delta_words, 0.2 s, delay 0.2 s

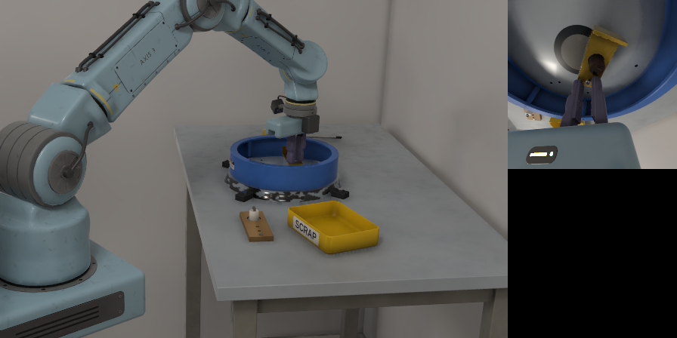R 110 546 1689, 0 100 -1, 75 1 66, 13. Camera 609, 1 32 95, 100 -3 0

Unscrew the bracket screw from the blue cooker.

R right 2 near 6 cw 55 tipright 1
